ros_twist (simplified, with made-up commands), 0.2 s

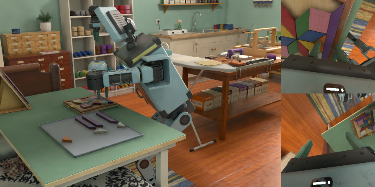R 293 -403 1196, 0 0 -100, 0 100 0, 110. L 323 -60 861, 0 0 -100, -94 -34 0, 46. Base. Camera 646 1889 1455, -28 -92 -28, -96 29 -1

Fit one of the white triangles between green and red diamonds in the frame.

right_twist: {linear: {x: 0.000, y: 0.000, z: 0.000}, angular: {x: 0.00, y: 0.00, z: 0.00}}
right_gripper: {position: 0.110}
left_twist: {linear: {x: 0.000, y: 0.001, z: 0.065}, angular: {x: 0.00, y: 0.00, z: 0.00}}
left_gripper: {position: 0.046}
cmd_vel: {linear: {x: 0.000, y: 0.000}, angular: {z: 0.00}}
